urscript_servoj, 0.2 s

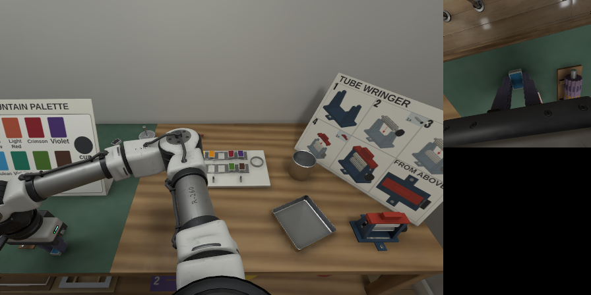R joints -8 84 -93 106 83 -89 116, 471 430 19, 1 0 -100, 1 100 0, 20. Torso joints 659. Base. Head 0 45. Camera 251 0 603, 71 0 -71, 0 -100 0
servoj([-0.1480, 1.4677, -1.6148, 1.8551, 1.4499, -1.5577, 2.0159])
rq_move(209)
set_torso([0.659])
set_base([0.000, 0.000, 0.0000])
set_head([0.0001, 0.7837])

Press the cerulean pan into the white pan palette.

servoj([-0.1354, 1.4909, -1.5740, 1.8716, 1.4837, -1.5913, 2.0158])
rq_move(255)
set_base([0.000, 0.000, -0.0001])
